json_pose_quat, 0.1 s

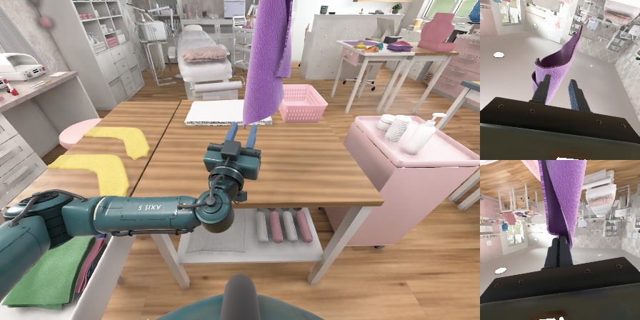R 607 -78 1383, 92 -21 -34, 15 97 -18, 3. L 509 -9 1041, 94 -25 23, 26 96 -2, 36. Base. Head 0 40. Camera 114 0 1280, 77 0 -64, 0 -100 0
{"right": {"position": [0.607, -0.078, 1.383], "rotation": [0.561, 0.013, 0.819, -0.116], "gripper": 0.003}, "left": {"position": [0.509, -0.009, 1.041], "rotation": [0.776, 0.074, 0.616, -0.111], "gripper": 0.036}, "base": [0.000, 0.000, 0.000], "head": [0.002, 0.700]}

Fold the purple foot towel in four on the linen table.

{"right": {"position": [0.607, -0.078, 1.384], "gripper": 0.000}}
